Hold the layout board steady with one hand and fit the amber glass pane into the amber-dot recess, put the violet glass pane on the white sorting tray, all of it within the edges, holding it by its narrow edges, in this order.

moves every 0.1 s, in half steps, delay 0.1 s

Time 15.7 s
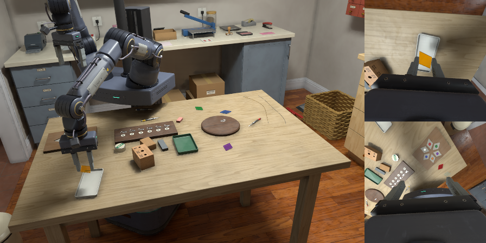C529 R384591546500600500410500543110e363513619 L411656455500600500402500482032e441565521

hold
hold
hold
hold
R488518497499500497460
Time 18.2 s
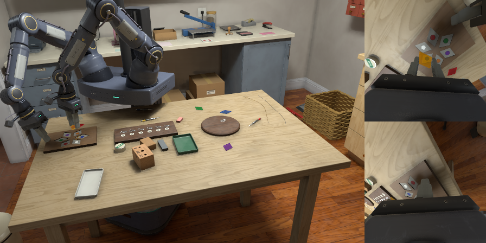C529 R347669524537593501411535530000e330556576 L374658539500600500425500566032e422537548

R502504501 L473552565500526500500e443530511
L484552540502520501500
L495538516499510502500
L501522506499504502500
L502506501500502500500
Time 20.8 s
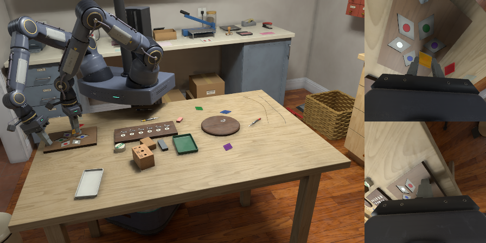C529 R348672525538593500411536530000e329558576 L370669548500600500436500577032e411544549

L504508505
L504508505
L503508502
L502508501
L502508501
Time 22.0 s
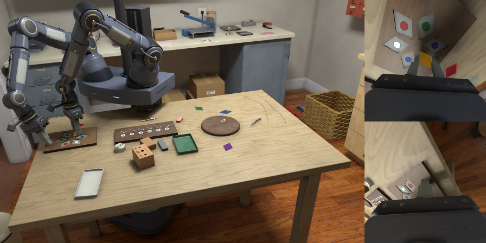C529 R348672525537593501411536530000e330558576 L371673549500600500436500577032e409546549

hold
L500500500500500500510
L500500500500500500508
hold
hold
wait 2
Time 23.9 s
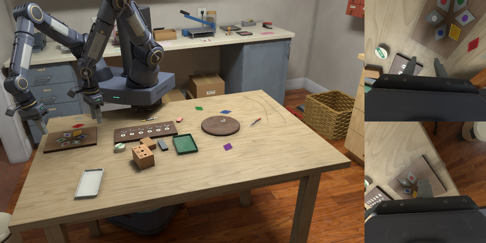C529 R345657528521598500407520531000e340541583 L405655541499600500438500579046e445527549

R480452532500502519540 L608500476
R479454534500500519540 L610500476499502497500
R479460534501500517540 L608500476499502497500
R478466531501502517540 L609498474500502500500
R484474525501500510540 L609500474500502500500
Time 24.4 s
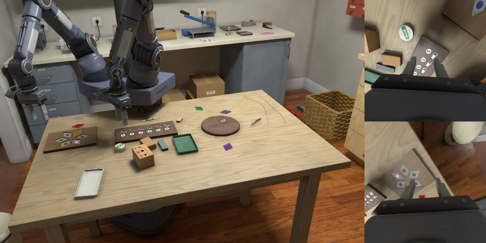C529 R339645537504600500405504532068e347529592 L434655534500600500440500580046e466525551

R490482520501500506535 L608500476
L609498474498502499500
R500498504500500500500 L606498475498504499500
L609500474
L609500474
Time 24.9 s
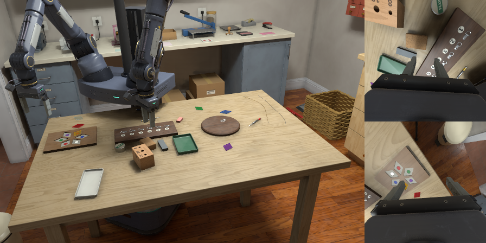C529 R337642540500600500405500532110e348528594 L464655527499600500441500581046e483526557

L608498476501502498500
L607498478
L608498476498504499500
L609500474
L609500474
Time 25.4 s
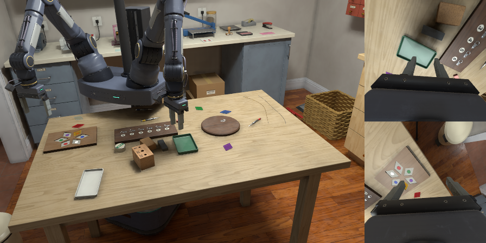C529 R337642539500600500405500532110e348528594 L494655520499600500443500582046e494529560

L608500476500502500500
L609500477
L608504476501502498500
L605518477499502497500
L597532479498502499500e552556486
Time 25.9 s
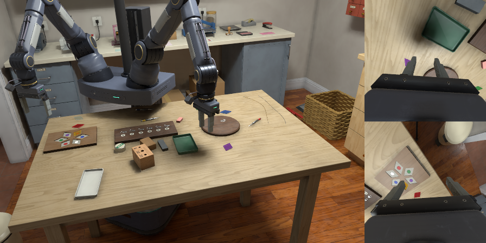C529 R337642539500600500405500532110e347528594 L523656513499600500444499583046e505538558

L579550484498502499500
L557562489498502499500
L530558493
L513544499
L502522501
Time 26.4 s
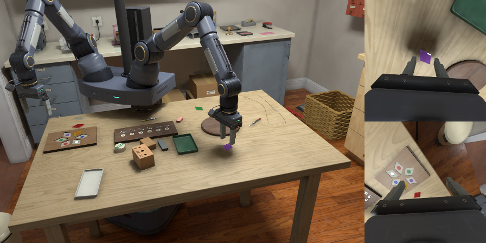C529 R337642539500600500405500532110e347528594 L539671509499600500446499584046e515553554

hold
hold
hold
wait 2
R498498503 L498496503
hold
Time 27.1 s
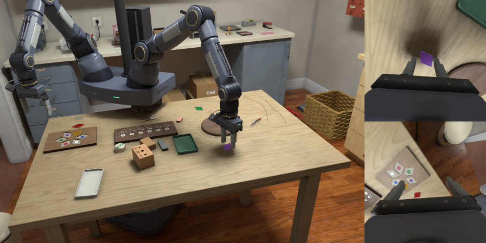C529 R337642539500600500405500532110e347528594 L539672509500600500446500584046e515553553

L498498503
R498500503
hold
L499498502
L498500503
L500504504501496498500
L500506507501494498500
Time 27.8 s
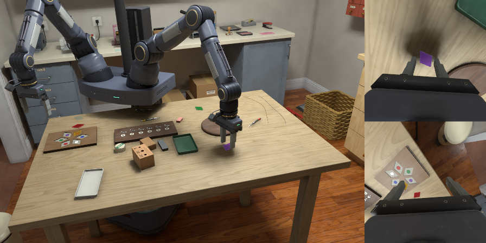C529 R337642540500600500405500532110e347528594 L539673510500600500445500583046e515553553

L500508504500496500500
L500508504
L499508502
L499506502
L499506502
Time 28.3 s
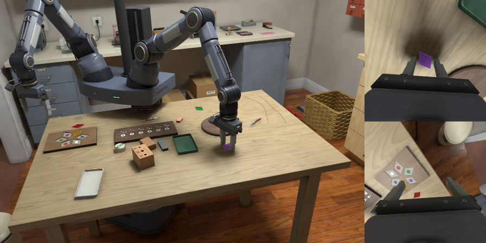C529 R337642540500600500405500532110e347528594 L539676510500600500443500582046e515555552

L501504503
L499498502
hold
hold
L500498504
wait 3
L501498503500500500481
hold
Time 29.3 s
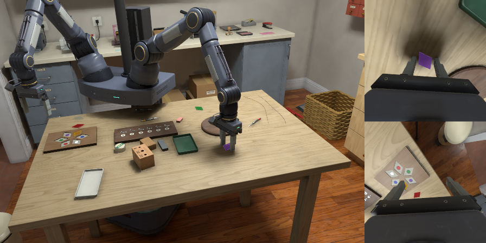C529 R337642540500600500405500532110e347528594 L539676510500600500443500582046e516555552

L499498502
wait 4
L499498502500500500494
hold
hold
L497470501
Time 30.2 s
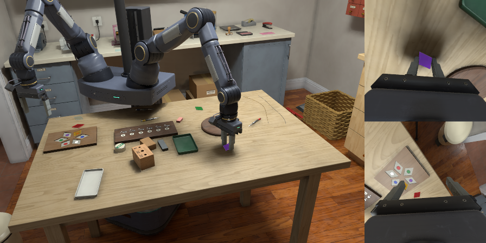C529 R337642540500600500405500532110e347528594 L539676510500600500443500582032e515555552

L491442499
L474420493
L454416487500502500500
L431424475
L415446470
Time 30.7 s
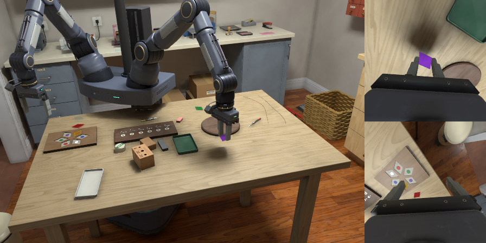C529 R337642540500600500405500532110e347528594 L532659507500600500444500583032e507541556

L407468464502502501500
L402484464
L399494464500502500500
L398496463
L400498463499502502500
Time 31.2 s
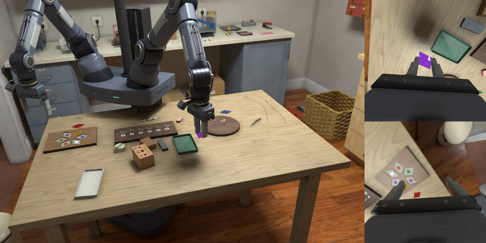C529 R337642540500600500405500532110e347528594 L506653497500600501445500584032e497538550

L399498464
L399498464
L396498462500502500500
L397498461
L399498462
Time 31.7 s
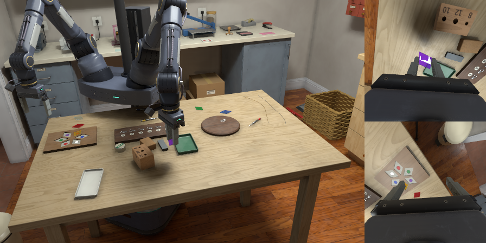C529 R337642540500600500405500532110e347528595 L479653486500600501446499584032e486540541

L399498464497502501500
L398498463
L399498464500502500500
L396498462
L398498463
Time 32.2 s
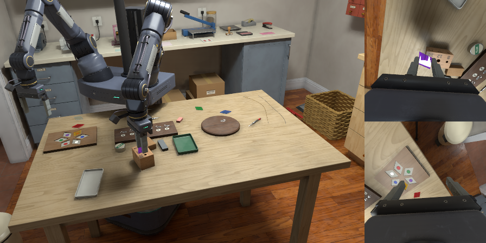C529 R337642540500600500405500532110e347528595 L451653475500600501447500585032e472546531

L400498463497502501500
L400500463
L400506463500502500500
L399520464500502500500
L407536467
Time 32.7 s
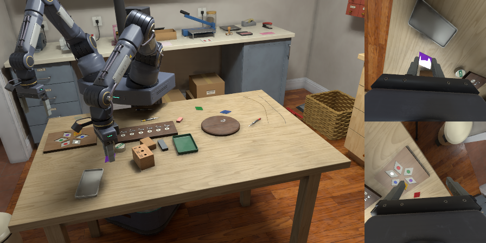C529 R337642540500600500405500532110e347527595 L424654464500600501449500586032e454557523

L429554474
L450566482499502502500
L475558491
L492540497
L500520500
